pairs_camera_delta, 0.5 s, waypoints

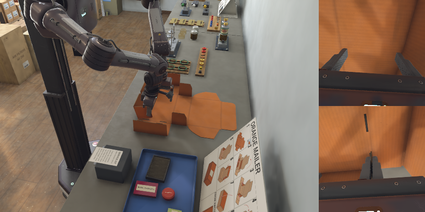R -51 35 1249, -11 76 64, -22 60 -77, 3. L 5 -46 1358, -1 79 62, -97 -15 17, 107. Base. Camera 851, 1 -79 -62

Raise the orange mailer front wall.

R: position x=-1 y=+1 z=+2 rotation rx=-0.4 ry=+0.7 rz=-0.6 grip=+2 | L: position x=-66 y=-56 z=-19 rotation rx=+0.2 ry=-0.5 rz=+0.7 grip=-6
